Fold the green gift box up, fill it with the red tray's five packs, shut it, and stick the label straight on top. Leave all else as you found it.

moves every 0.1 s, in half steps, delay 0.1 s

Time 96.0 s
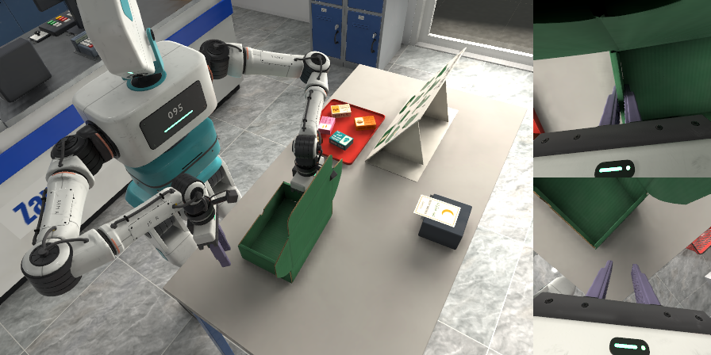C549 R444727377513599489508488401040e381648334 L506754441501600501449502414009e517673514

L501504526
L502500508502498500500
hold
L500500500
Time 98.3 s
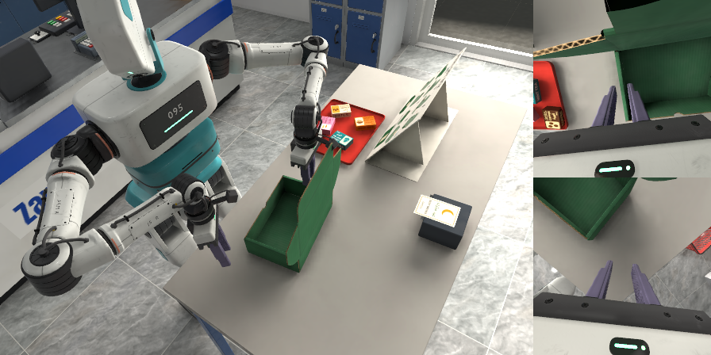C549 R444727377513598489508488401040e381648334 L506735445501600502453502412023e518666518

hold
hold
hold
hold
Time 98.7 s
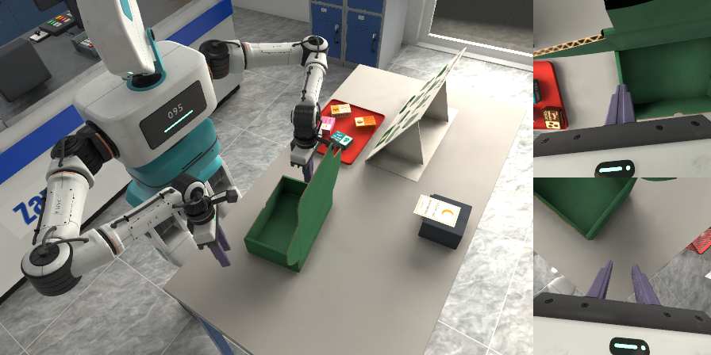C549 R444727377513598489508488401040e381648334 L506735445501600501453502412000e518666518

L500502500
L500506500
L500514500
L500524500e500500498
L500528500e500502500
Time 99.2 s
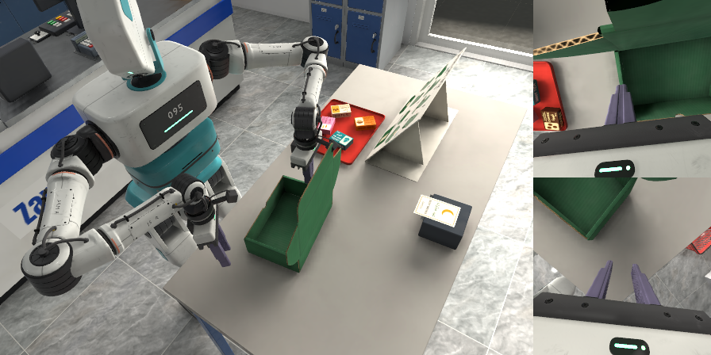C549 R444727377513598489508488401040e381648334 L506738445501600502453502412000e518666518

L500526500
L502524502
L502528502
L502528502
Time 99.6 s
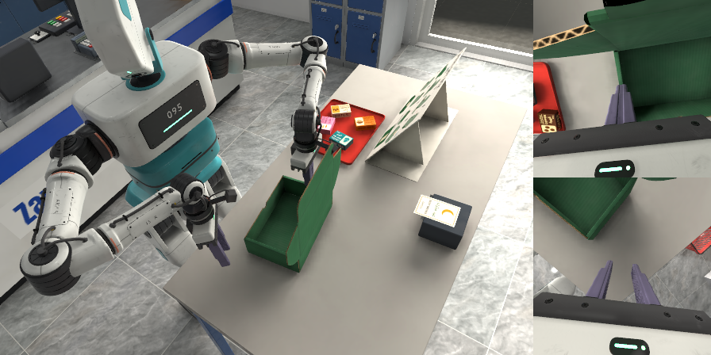C549 R444726377514598489508488401040e381648334 L506739445501600501453501412000e518666518

hold
L502528502502500500500
hold
hold
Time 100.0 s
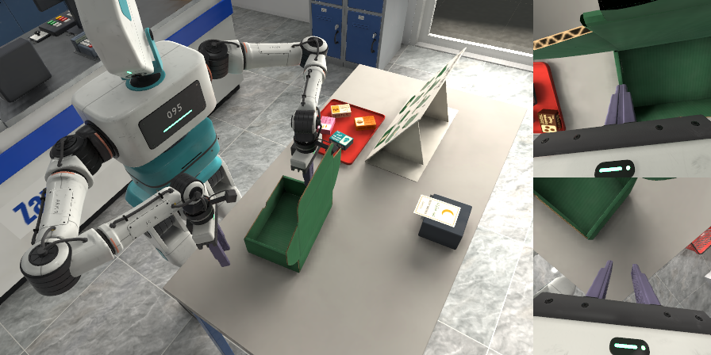C549 R444727377514598489508488401040e381648334 L506739445501600502453502412000e518667518

hold
R471500459504530498500e444498492 L502496502
R436502420508558494500e380500489 L500464502500500500540
R419500406510568492500 L486436500500500500540
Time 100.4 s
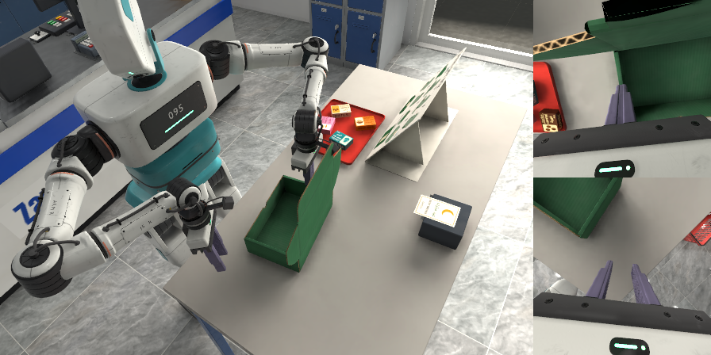C549 R438727368513599489487491401040e368648333 L506736445500600502453502412000e518666518

R419498408508568492500 L474430503500500498540
R421500408508568492500 L482460503500500500540
R426502414508562494500 L496488502500500500540
R454502447504538498500 L500498500500500500540
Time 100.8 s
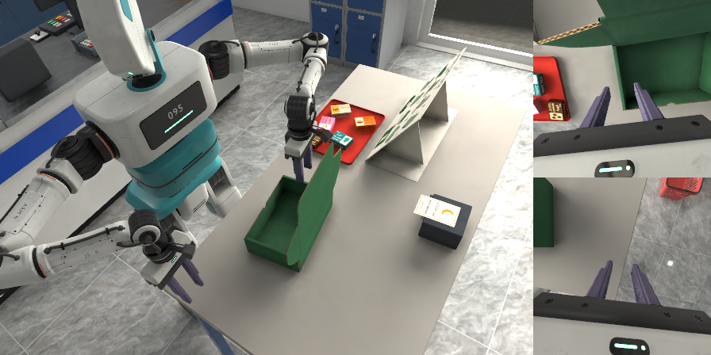C549 R420727349514598490440500420040e339651337 L502727446501600501453502412071e518662518

R487500482500514500500 L500500500
R502500498
hold
hold
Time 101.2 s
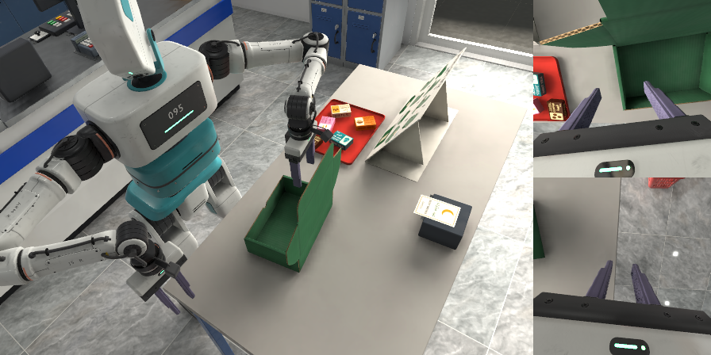C549 R419727346513598489435500424040e337652338 L502727446501600501453502412090e518662518

hold
B498500505
B493500519
L500500502 B486500537
B482499550
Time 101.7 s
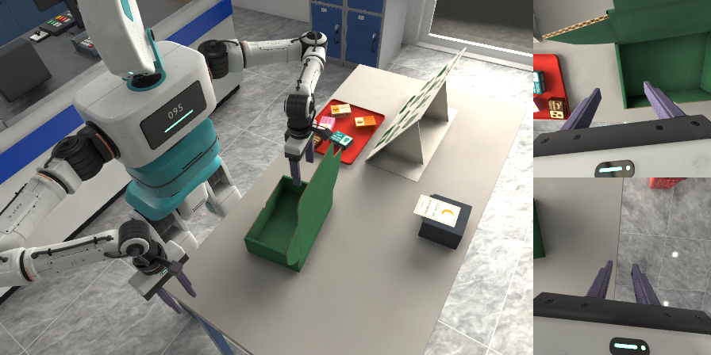C549 R422727348514598489439500421040e342652337 L502727451501600502456502410090e513662527

R502498502 L500500504 B481499554
B483499547
B488500532
R498502498 B496500513
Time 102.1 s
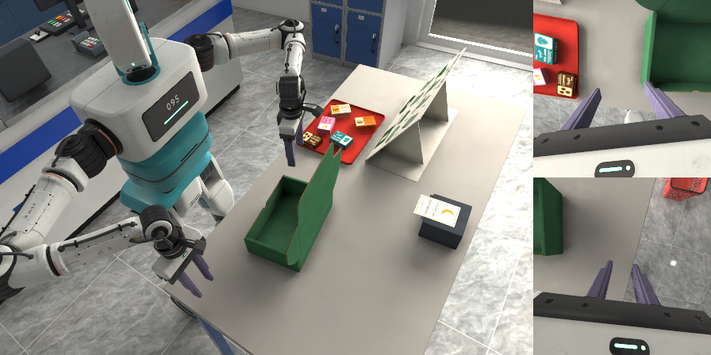C549 R432727358515598491450500413040e353651335 L497727470501600502469502405090e500662544

R498502498 L500500496
hold
hold
hold
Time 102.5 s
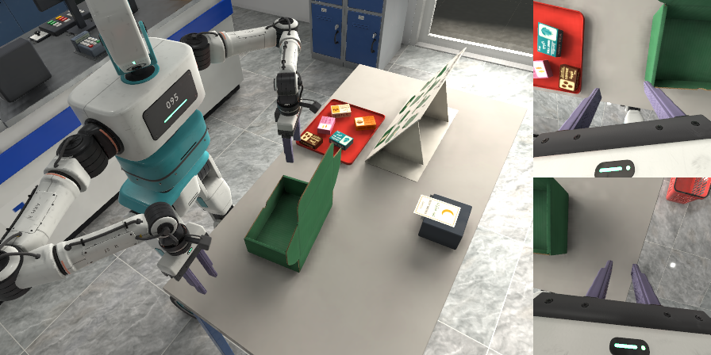C549 R433727359515598492452500412040e354652335 L496727473501600502471502404090e497662547

hold
hold
L535512527502476496500
L570522556506450492500
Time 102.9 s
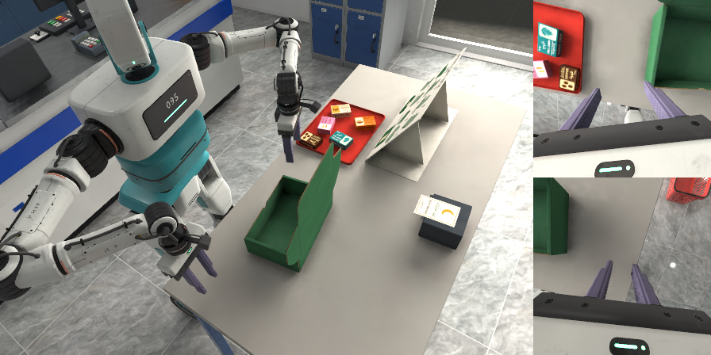C549 R433727359515598492452500412040e354652335 L496727473501600502473502404090e497663549

L582528566506442488500
L582528566506442486500
L582526566504442486500
L582526566502442486500
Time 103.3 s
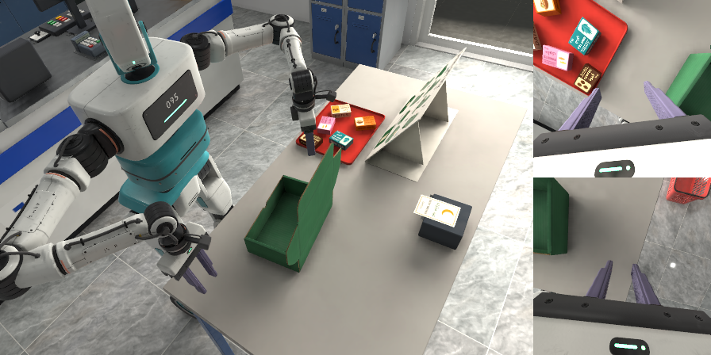C549 R433727359515598492452500412040e354652335 L514733488507599508517507402090e492663556

L582526564502444484500
L582526564502444484500e492498514
L582526564501444482500e494498510
L576522560501448482500
